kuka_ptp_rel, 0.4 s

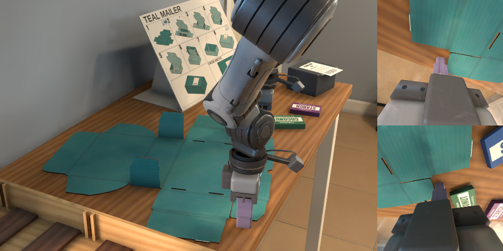R joints 34 43 -96 92 -40 -39 124, 251 -219 862, 0 0 -100, -2 -100 0, 0. L joints 41 39 -105 91 -39 -37 128, 260 206 862, 0 0 -100, -2 -100 0, 0. Torso joints 782. Base. Camera 220 1016 1457, 17 -89 -43, -98 -18 0

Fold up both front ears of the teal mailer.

R: PTP_REL {A1 0.62, A2 -0.75, A3 -0.93, A4 0.09, A5 -0.06, A6 -0.34, A7 1.11}
R: GRIP(10.0)
L: PTP_REL {A1 -0.16, A2 -0.41, A3 0.31, A4 0.22, A5 -0.53, A6 -0.52, A7 0.52}
L: GRIP(1.1)
